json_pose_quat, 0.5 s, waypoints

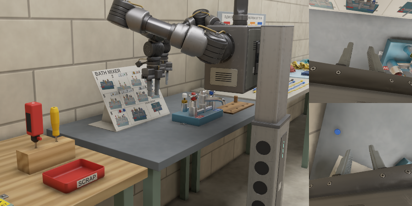R 580 -231 963, 0 0 -100, -80 -60 0, 39. L 401 150 981, 1 0 -100, -24 -97 0, 34. Base. Camera -478 1537 1304, 52 -83 -22, -85 -53 1
{"right": {"position": [0.580, -0.231, 0.963], "rotation": [0.001, 0.894, -0.448, -0.001], "gripper": 0.039}, "left": {"position": [0.401, 0.150, 0.981], "rotation": [0.002, 0.993, -0.119, 0.003], "gripper": 0.034}, "base": [0.000, 0.000, 0.000]}

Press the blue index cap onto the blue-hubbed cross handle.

{"right": {"position": [0.602, -0.226, 0.938]}, "left": {"position": [0.401, 0.149, 0.981], "rotation": [0.003, 0.993, -0.114, 0.003]}}
